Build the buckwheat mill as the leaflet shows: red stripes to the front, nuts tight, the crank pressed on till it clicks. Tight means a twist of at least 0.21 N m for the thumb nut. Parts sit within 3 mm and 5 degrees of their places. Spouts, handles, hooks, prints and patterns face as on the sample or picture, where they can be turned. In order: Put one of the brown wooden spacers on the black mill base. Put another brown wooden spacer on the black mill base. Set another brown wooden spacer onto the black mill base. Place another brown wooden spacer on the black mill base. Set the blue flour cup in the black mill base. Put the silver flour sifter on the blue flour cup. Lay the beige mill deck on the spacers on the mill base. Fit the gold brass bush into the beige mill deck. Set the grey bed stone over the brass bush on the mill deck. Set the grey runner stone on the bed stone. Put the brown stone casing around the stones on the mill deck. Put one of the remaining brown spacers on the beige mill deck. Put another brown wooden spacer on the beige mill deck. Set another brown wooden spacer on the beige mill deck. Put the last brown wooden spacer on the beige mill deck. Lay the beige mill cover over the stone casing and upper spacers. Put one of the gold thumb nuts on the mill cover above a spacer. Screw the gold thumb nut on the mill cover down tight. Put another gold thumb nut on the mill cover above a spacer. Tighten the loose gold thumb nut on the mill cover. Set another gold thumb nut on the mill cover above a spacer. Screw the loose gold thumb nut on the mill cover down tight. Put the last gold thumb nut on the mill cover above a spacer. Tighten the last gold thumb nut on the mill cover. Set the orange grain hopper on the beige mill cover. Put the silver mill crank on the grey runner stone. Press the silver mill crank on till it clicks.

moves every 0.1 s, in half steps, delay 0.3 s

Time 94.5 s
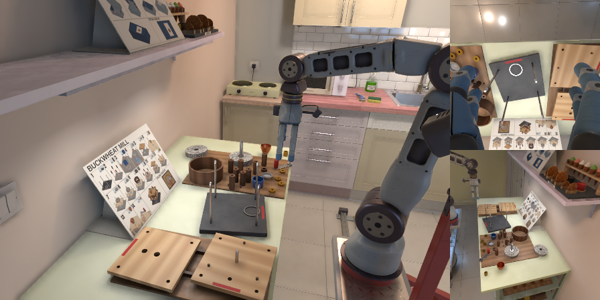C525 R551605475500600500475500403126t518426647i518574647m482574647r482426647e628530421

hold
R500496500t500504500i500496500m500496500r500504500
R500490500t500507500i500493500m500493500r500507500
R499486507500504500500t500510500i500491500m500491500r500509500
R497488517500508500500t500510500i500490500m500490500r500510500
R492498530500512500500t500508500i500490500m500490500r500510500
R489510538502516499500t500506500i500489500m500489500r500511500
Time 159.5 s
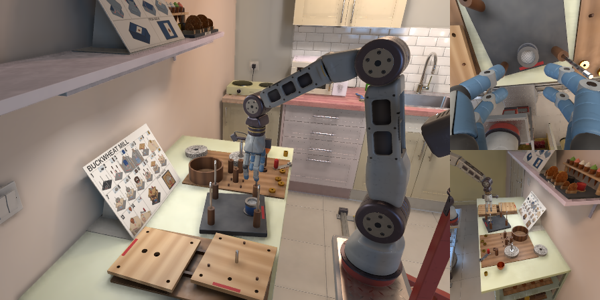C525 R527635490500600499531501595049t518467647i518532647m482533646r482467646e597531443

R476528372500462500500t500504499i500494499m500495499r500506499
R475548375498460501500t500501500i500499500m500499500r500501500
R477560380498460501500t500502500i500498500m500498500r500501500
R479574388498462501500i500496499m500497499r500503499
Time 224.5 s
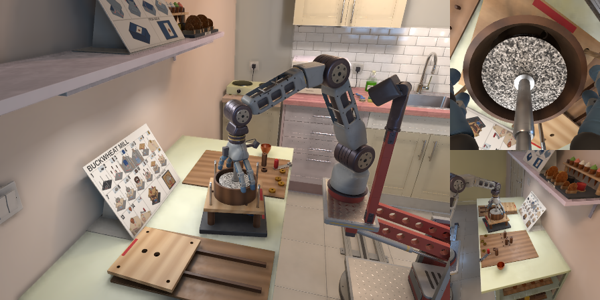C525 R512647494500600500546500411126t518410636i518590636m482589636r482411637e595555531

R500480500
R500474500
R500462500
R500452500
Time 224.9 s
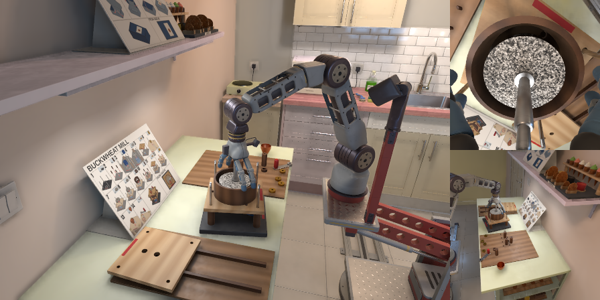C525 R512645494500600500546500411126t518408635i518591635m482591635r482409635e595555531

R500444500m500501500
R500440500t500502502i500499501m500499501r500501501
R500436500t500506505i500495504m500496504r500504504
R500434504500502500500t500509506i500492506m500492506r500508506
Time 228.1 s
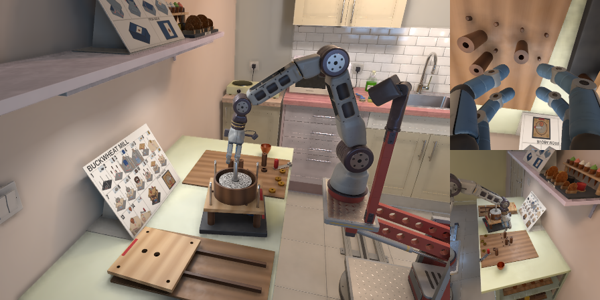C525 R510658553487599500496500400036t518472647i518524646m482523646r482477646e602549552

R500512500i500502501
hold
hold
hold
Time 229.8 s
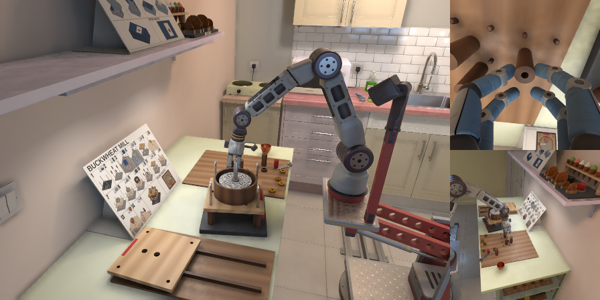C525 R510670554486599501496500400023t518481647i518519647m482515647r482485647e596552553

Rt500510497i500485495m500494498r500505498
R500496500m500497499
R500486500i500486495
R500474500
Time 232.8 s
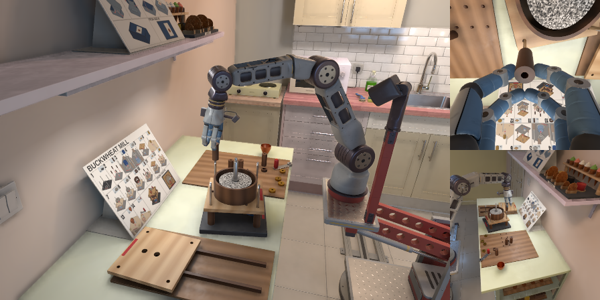C525 R489623516487599504475501403020t518483647i518518647m482506643r482492643e589557538

R500508500
hold
hold
hold
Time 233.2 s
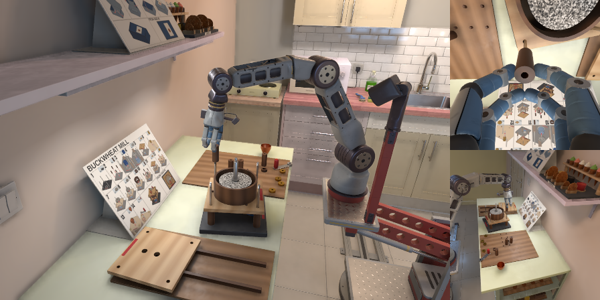C525 R489625516487599504475501403020t518483647i518518647m482506643r482492643e589557538

R500534500
R500568500
R500592500
R500588500
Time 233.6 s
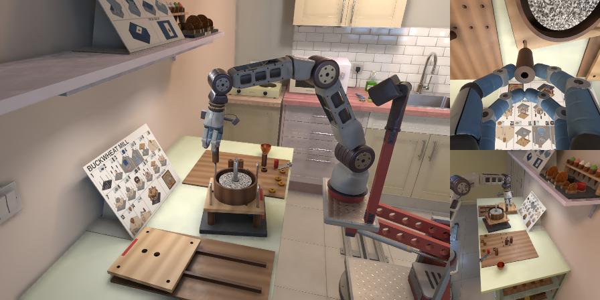C525 R489625516487599504475500403020t518483647i518518647m482506643r482492643e589557538

R500570500
R500544500
R500520500
hold
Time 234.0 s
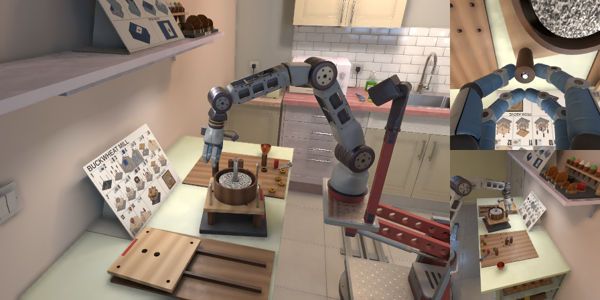C525 R489643516488599504475501403020t518483647i518518647m482506643r482492643e587559538

hold
Rt500508497i500490497m500498499r500502499
R500500500t500503499i500497499m500499500r500501500
Rt500499500i500501500m500501500r500499500
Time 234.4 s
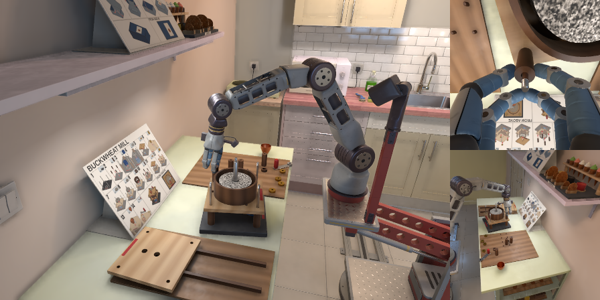C525 R489647516487599504475501403020t518483647i518518647m482506643r482492643e585559537

hold
Rt500499500m500501500r500499500
Rt500499500i500501500m500502500r500499500
Rt500497500i500503500m500503500r500497500
Rt500494499i500506499m500511501r500490501
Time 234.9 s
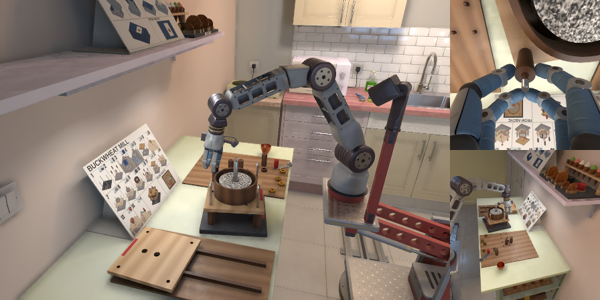C525 R489647516487599504475500403024t518481647i518520647m482507643r482491644e585559537

Rm500514502r500488502
Ri500503499m500512502r500489502
R500496500t500499500i500500501m500508502r500493502
R500478500t500501500i500499500r500496501
R501456502500502500500t500501500m500503501r500497501
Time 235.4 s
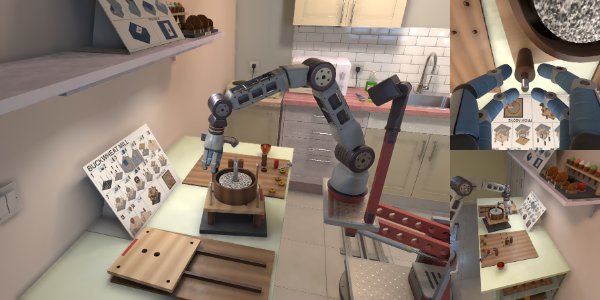C525 R489647516487599504475501403034t518475647i518525646m482518645r482482645e585559537

R503422505498512501500t500500501
R509404515497524499500t500499500
R528430551496550497500i500501500
R547480586495572494500
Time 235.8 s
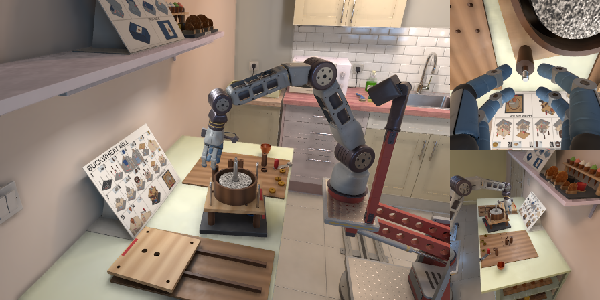C525 R489641517487599504474500403033t518476647i518524646m482524646r482476646e586559538

R556524602495586494500
R555544594495592494500
R550554587497594495500
R549552585500594496500
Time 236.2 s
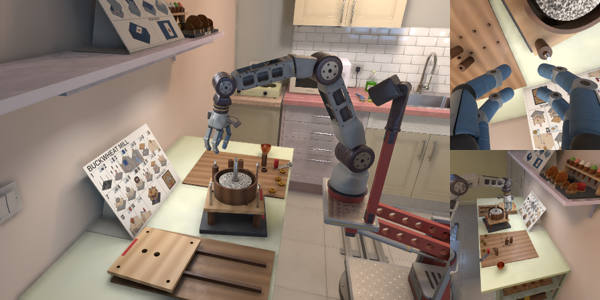C525 R495630529491600505439499421035t518475647i518525646m482525647r482475647e592555542

R548552584503592496500
R548550584503592496500
R547552586505592496500
R550556589505592497500
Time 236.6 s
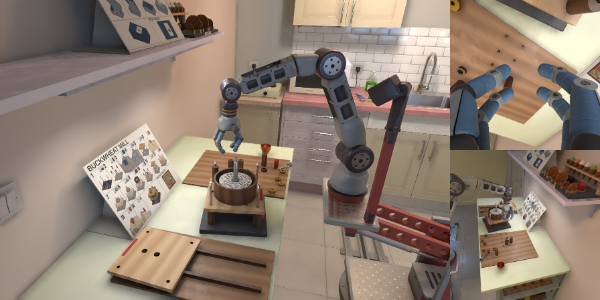C525 R506641547499600507403500475035t518475647i518525646m482525647r482475647e598552548

R552562593508588498500
R553564590508582498500
R539562570508560498500
R526552545506536499500
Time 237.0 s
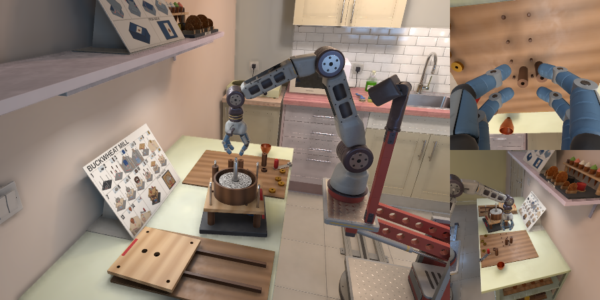C525 R516652565506600508408502538035t518474647i518525646m482525647r482475647e599551554

R512530521502516499500
R506510508
hold
hold
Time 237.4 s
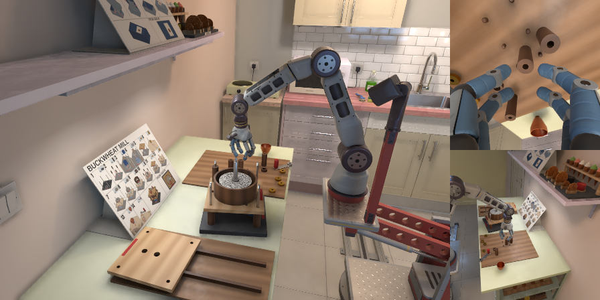C525 R524664578510599510428500570035t518474647i518525646m482525647r482475647e598552559

R499512498
R499524498
R500530500
R500528500t500502500i500499500m500498500r500502500
R500520500t500505500i500495500m500495500r500505500
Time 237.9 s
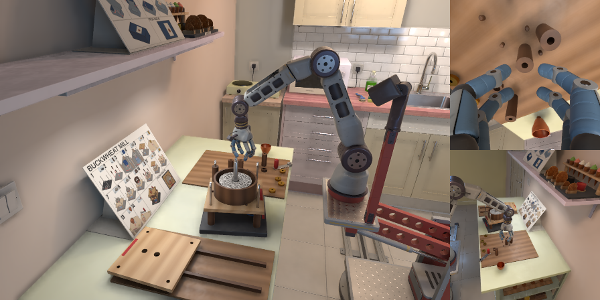C525 R524665578510599509429501570035t518474647i518525646m482525647r482475647e597552560

Rt500508500i500492500m500492500r500509500
R498502501t500510500i500490500r500505500
Rt500505500i500495500m500495500r500505500
R500500500t500499500i500501500m500495500r500505500
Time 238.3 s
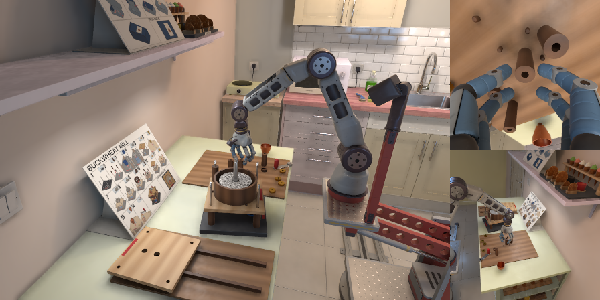C525 R524670578510599509429501570032t518477647i518524646m482523647r482477647e595553560

R500498500t500504498i500494498m500496498r500505498
Rt500508497i500489496m500492496r500509496
Rt500510497i500487496m500491496r500509496
Ri500487496
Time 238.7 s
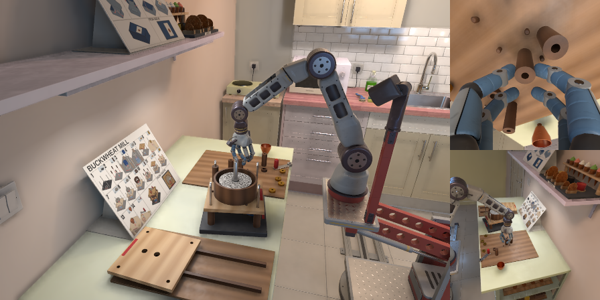C525 R524670578510599509429501570022t518482647i518519647m482516647r482484647e594553560

hold
R500498500
R500488500
R500472500
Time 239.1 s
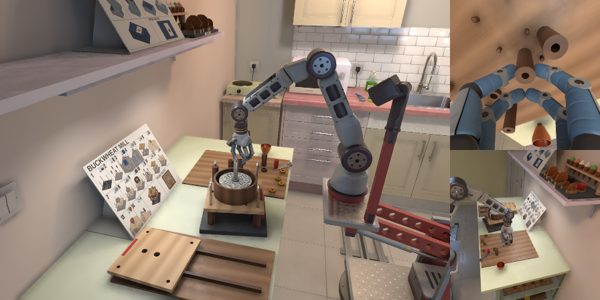C525 R524670578510599509429501570020t518483647i518518647m482507643r482493643e594553560

R501450497501498502500
R503430492500494500500
R505412473500488500500
R507404453500484500500
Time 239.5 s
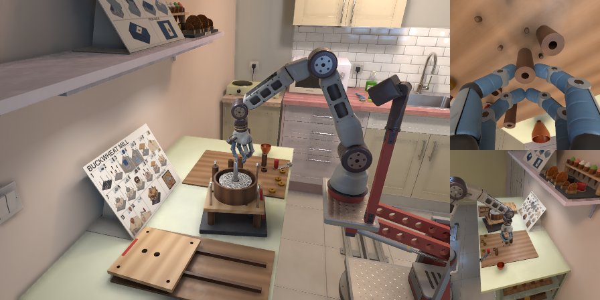C525 R524666578510599509429501570020t518483647i518518647m482507643r482493643e596553560

R513410428500480500500
R515422414500476500500
R518432401500474500500
R517438399500474500500
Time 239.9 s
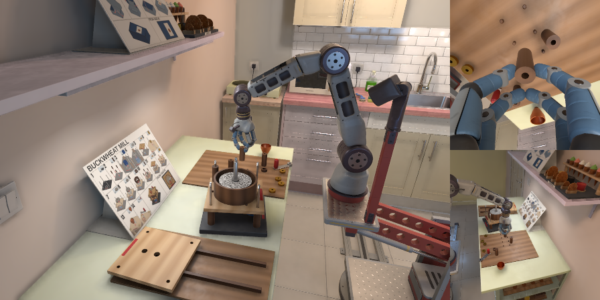C525 R525648572508599510423500564020t518483647i518518647m482507643r482493643e605548557

R517440399499474498500
R519440398499474498500
R518440397500474500500
R518440397500476500500
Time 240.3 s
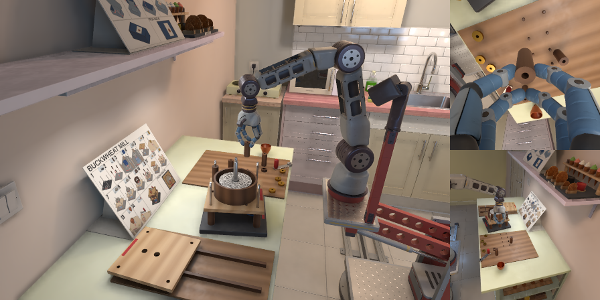C525 R528635552506599512412499548020t518483647i518518647m482507643r482493643e615545551

R518448397500480500500
R518460401497482499500
R514492425497488499500
R509518454
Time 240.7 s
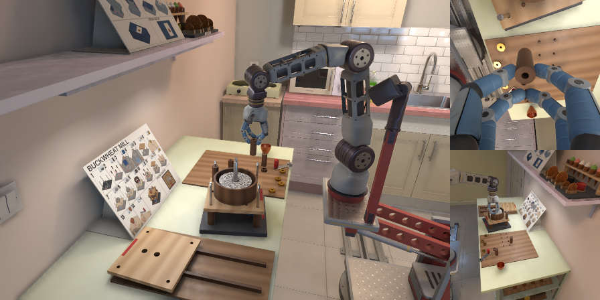C525 R532622531504599514405499532020t518483647i518518647m482507643r482493643e620544547

R503522479
R501510493
hold
hold
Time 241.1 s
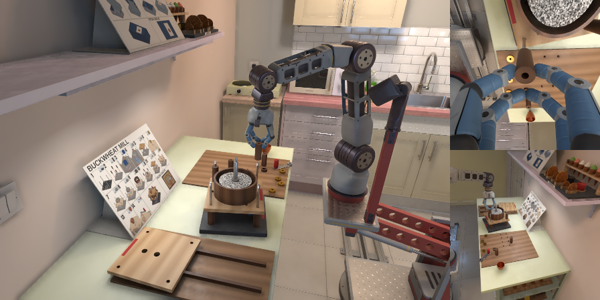C525 R535621517503599514403500525020t518483647i518518647m482507643r482493643e620544543

hold
R498504501
R498508501
R500510500
R501510502
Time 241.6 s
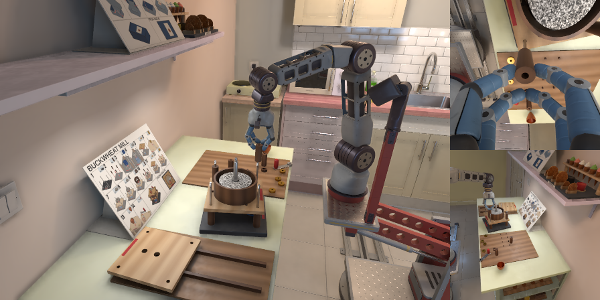C525 R535622516503599513403500526020t518483647i518518647m482507643r482493643e620544543

R500510500
R500508500
hold
R500502500
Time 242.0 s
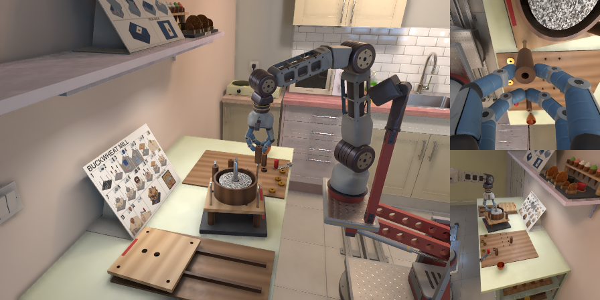C525 R535624517503599513403500526020t518483647i518518647m482507643r482493643e620544543

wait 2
R500534500
R500568500
R500592500
R500588500
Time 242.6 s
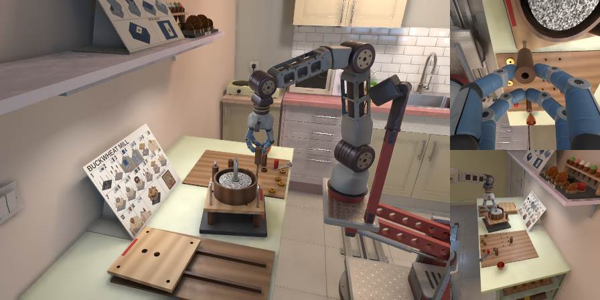C525 R535625517503599513403500526020t518483647i518518647m482507643r482493643e620544543

R500570500
R500544500
R500520500
hold
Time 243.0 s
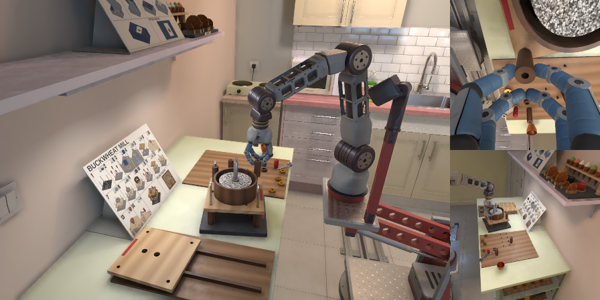C525 R535641517504599513403500526020t518483647i518518647m482507643r482493643e616546541

hold
Rt500507498i500490497m500499500
R500502500t500502499i500497499r500501500
R500500500t500499500i500501500m500501500r500499500
